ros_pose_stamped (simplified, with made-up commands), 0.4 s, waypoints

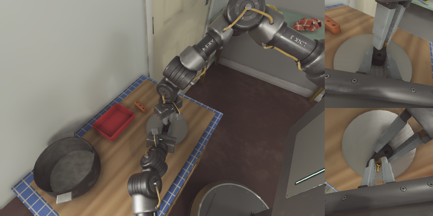R 546 -41 71, 0 0 -100, 34 94 0, 13. L 537 -17 48, 30 -89 -34, -95 -32 0, 26. Base. Camera 339 349 706, 32 -54 -78, -85 -53 2
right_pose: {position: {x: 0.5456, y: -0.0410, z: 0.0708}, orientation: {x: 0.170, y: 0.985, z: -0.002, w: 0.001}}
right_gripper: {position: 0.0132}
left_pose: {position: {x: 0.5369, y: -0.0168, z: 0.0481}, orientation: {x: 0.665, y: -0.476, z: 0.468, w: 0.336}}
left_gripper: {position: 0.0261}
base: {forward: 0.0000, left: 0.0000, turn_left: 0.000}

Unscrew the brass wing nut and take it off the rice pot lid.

right_pose: {position: {x: 0.5457, y: -0.0410, z: 0.0726}, orientation: {x: 0.139, y: 0.990, z: -0.002, w: 0.001}}
right_gripper: {position: 0.0464}
left_pose: {position: {x: 0.5367, y: -0.0170, z: 0.0459}, orientation: {x: 0.667, y: -0.476, z: 0.463, w: 0.339}}
left_gripper: {position: 0.0000}
base: {forward: -0.0002, left: 0.0000, turn_left: 0.000}
